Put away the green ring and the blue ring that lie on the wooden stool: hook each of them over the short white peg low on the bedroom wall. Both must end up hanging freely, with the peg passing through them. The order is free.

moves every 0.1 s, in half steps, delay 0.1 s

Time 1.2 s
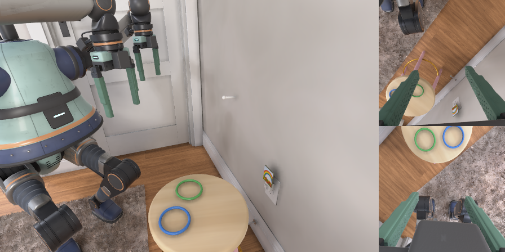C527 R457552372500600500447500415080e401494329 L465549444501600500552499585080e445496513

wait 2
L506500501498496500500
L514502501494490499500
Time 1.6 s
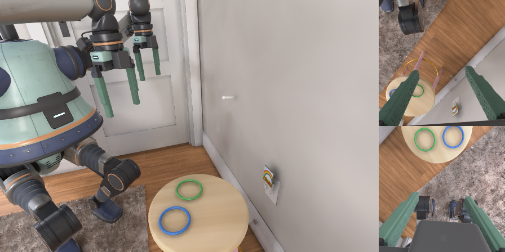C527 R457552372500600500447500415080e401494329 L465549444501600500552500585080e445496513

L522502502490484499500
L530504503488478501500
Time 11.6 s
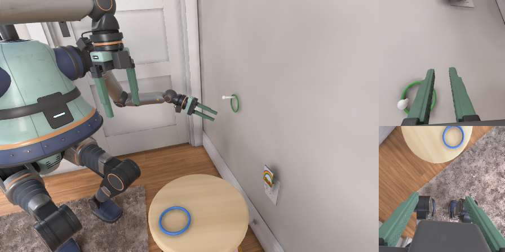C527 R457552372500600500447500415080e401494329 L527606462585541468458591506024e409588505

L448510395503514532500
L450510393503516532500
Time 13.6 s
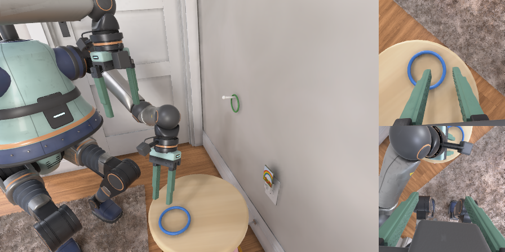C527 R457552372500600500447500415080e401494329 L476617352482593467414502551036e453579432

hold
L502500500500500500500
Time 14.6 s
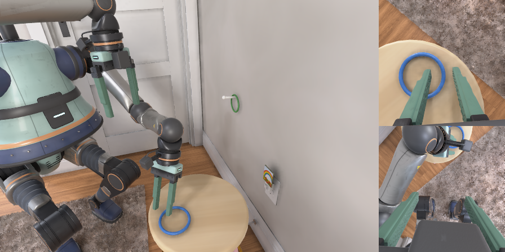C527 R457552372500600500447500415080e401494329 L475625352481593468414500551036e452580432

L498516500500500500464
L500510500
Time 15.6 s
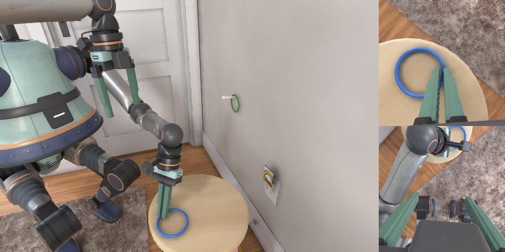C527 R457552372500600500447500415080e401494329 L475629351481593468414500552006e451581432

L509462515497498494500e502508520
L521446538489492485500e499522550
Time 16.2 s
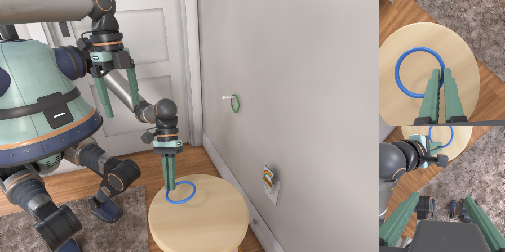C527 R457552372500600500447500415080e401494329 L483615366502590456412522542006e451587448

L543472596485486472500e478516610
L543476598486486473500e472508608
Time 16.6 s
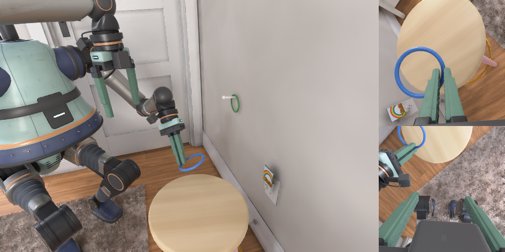C527 R457552372500600500447500415080e401494329 L492609388525582448415545529006e446590472

L543484602488486475500e450488602
L541486602490484475500e443484595
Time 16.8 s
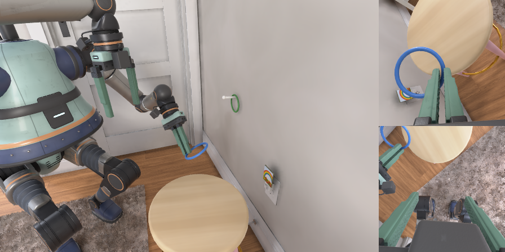C527 R457552372500600500447500415080e401494329 L497607399535576446419554523006e442590484

L541488602490484475500e436480586
L542490604492484475500e432478578
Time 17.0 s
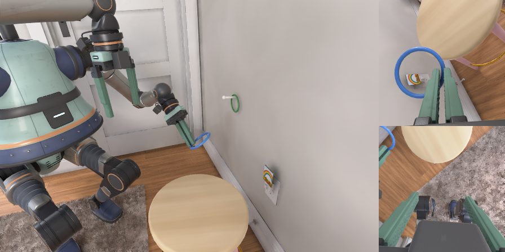C527 R457552372500600500447500415080e401494329 L501605410545570445423562516006e436588494

L540492604492484475500e430480564
L540494606492484475500
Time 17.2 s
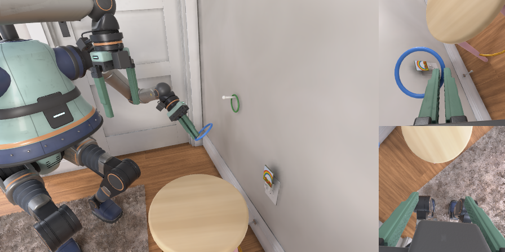C527 R457552372500600500447500415080e401494329 L506604421555564446429569510006e428585503

L540494608494482475500
L540494608494482473500
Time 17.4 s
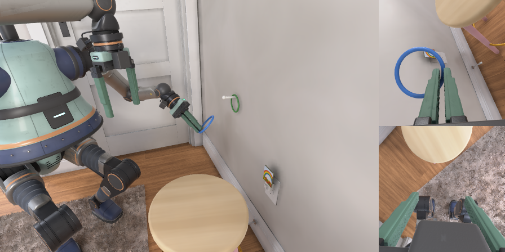C527 R457552372500600500447500415080e401494329 L511603436565555448437577502006e417582511

L538494608494480473500
L538496608494480473500
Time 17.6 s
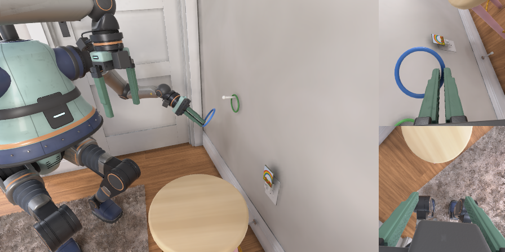C527 R457552372500600500447500415080e401494329 L514603444572549451443582498006e414581513

L536496608496480474500
L534496608497478472500
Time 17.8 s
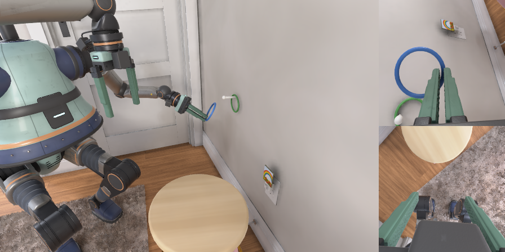C527 R457552372500600500447500415080e401494329 L518602456579541455451587493006e408579515

L531496597497476472500
L522496566498482478500
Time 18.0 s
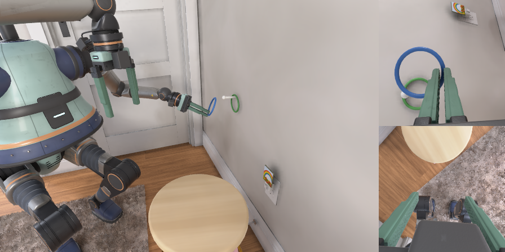C527 R457552372500600500447500415080e401494329 L521602468587531461462592488006e404577516

L513496531499488486500
L505498511499492494500
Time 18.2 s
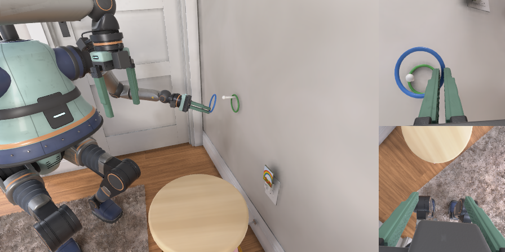C527 R457552372500600500447500415080e401494329 L523601473591525466469594486006e401579515

L502500502
hold
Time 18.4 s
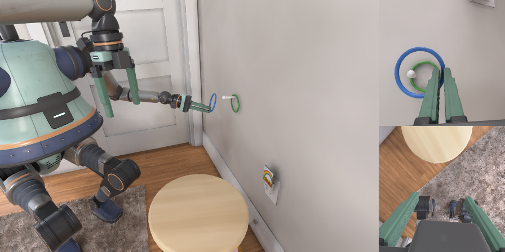C527 R457552372500600500447500415080e401494329 L524601474592523469471595485006e400581513

L500500500
L504500500500500498500
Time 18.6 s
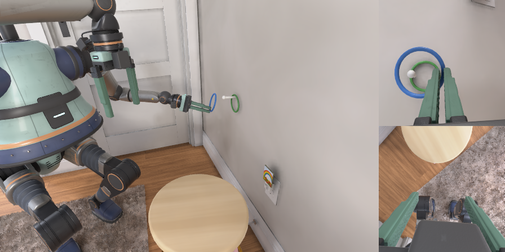C527 R457552372500600500447500415080e401494329 L524601474592523469471595485006e400581512

L530498505499492492500
L557496509495482486500
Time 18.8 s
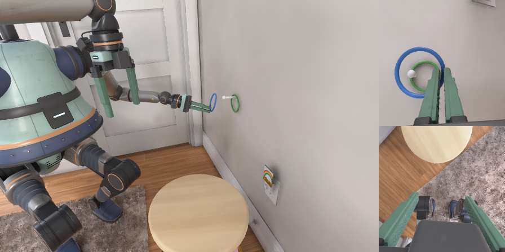C527 R457552372500600500447500415080e401494329 L526601475593520470474595484006e401584510

L567500510494478483500
L565506510496480484500
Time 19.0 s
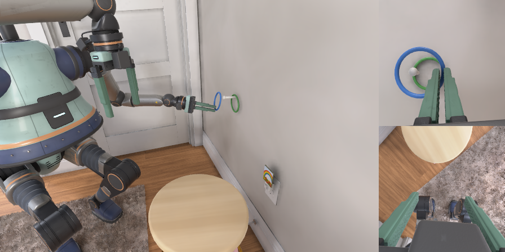C527 R457552372500600500447500415080e401494329 L534601476597514478482596480006e405591502

L549514509497488490500
L528520505
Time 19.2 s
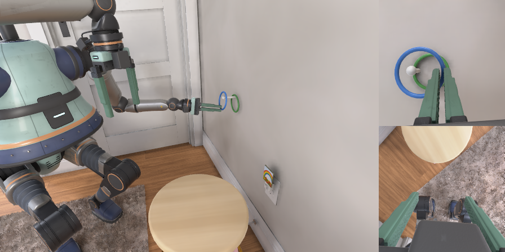C527 R457552372500600500447500415080e401494329 L539602477598509482487597478006e408593498

L514518503
L506514501
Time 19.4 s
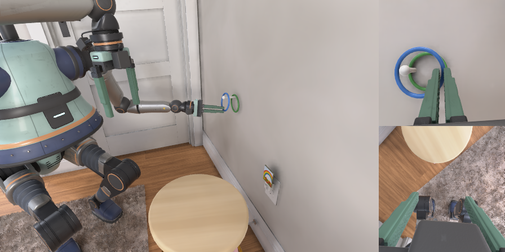C527 R457552372500600500447500415080e401494329 L541604477598509483487597478006e411594496

L502508500
hold
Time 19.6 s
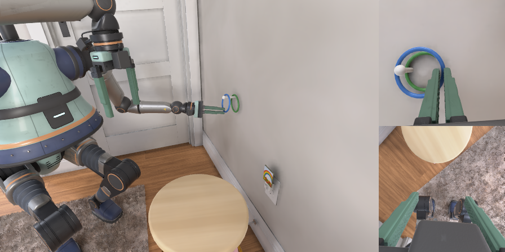C527 R457552372500600500447500415080e400494329 L542605477598509483487597478006e412593497

hold
hold
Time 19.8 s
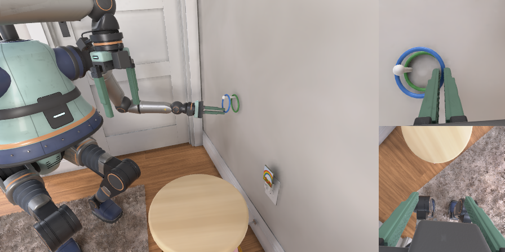C527 R457552372500600500447500415080e401494329 L542605477598509483487597478006e412593497

L500500500500500500518
hold
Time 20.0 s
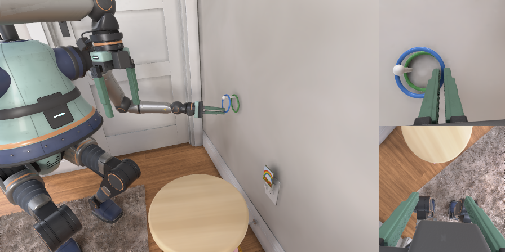C527 R457552372500600500447500415080e401494329 L542605477598509483487597478006e412593497

hold
hold
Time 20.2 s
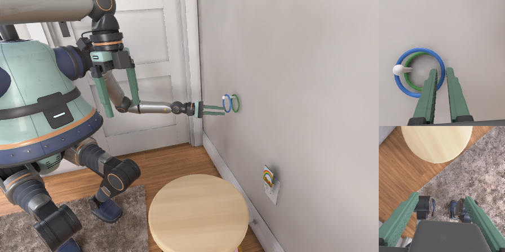C527 R457552372500600500447500415080e401494329 L542605477598509483487597478019e412593497

hold
hold
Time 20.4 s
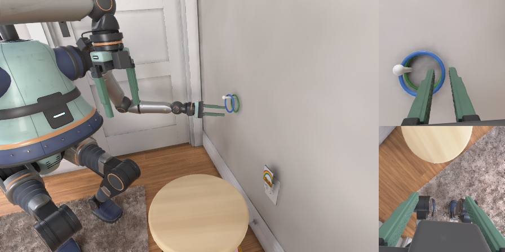C527 R457552372500600500447500415080e401494329 L542605477598509483487597478024e412593497

L484500500
L460500498
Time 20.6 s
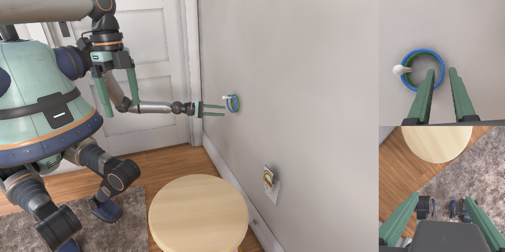C527 R457552372500600500447500415080e401494329 L541605477598509483487597478024e412593497

L432500498
L408500497
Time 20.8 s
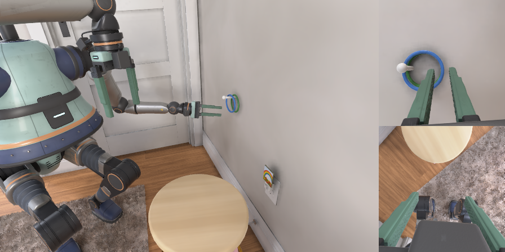C527 R457552372500600500447500415080e401494329 L536605477598509483487597478024e408594497

L402498499500498500512
L412498498
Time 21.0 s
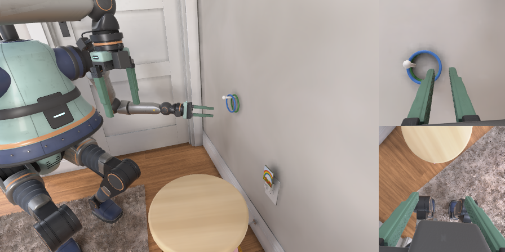C527 R457552372500600500447500415080e401494329 L525605477598510483487597478024e398593496

L436500498
L472500499
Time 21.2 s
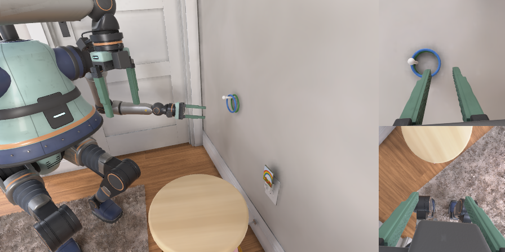C527 R457552372500600500447500415080e401494329 L516605476598510483487597478036e388592495

hold
L500500500
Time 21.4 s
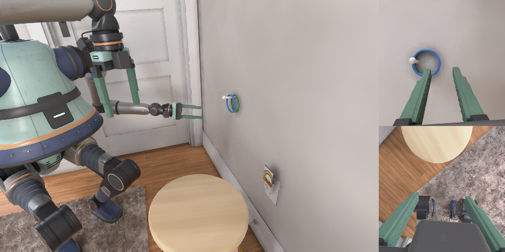C527 R457552372500600500447500415080e401494329 L514605476598509483487597478036e385591495

L500500500
hold
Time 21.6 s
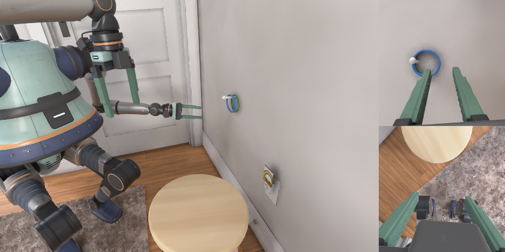C527 R457552372500600500447500415080e401494329 L514605476598509483487597478036e385591495

hold
hold
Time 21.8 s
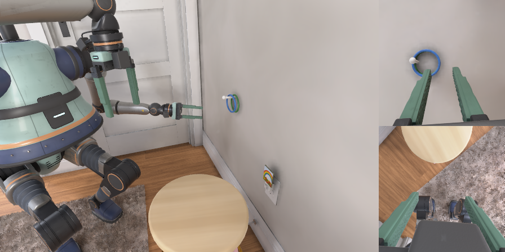C527 R457552372500600500447500415080e401494329 L514605476598509483487597477036e385591495

hold
hold
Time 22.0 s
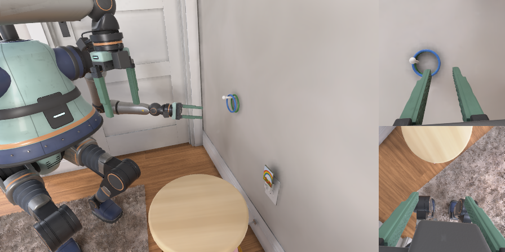C527 R457552372500600500447500415080e401494329 L514605476598509483487597477036e385591495

hold
hold
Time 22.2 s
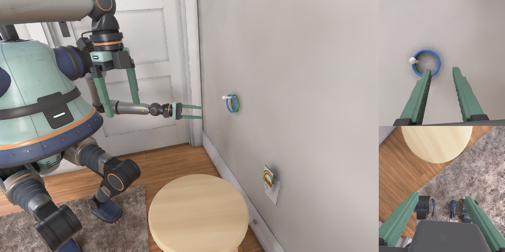C527 R457552372500600500447500415080e401494329 L514605476598509483487597477036e385591495

hold
hold
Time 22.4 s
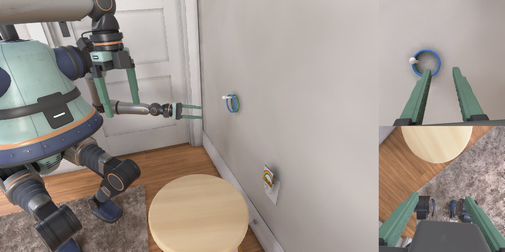C527 R457552372500600500447500415080e401494329 L514605476598509483487597477036e385591495

hold
hold
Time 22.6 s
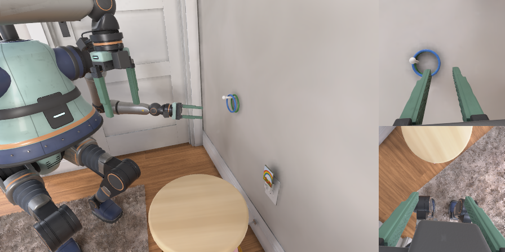C527 R457552372500600500447500415080e401494329 L514605476598509483487597477036e385591495

hold
hold
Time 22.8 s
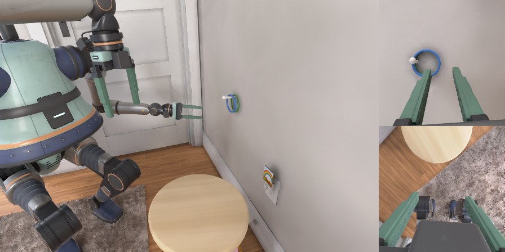C527 R457552372500600500447500415080e401494329 L514605476598509483487597477036e385591495

hold
hold
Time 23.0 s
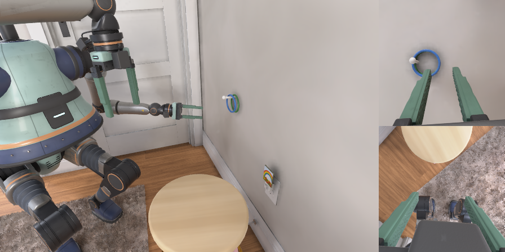C527 R457552372500600500447500415080e401494329 L514605476598509483487597477036e385591495

done
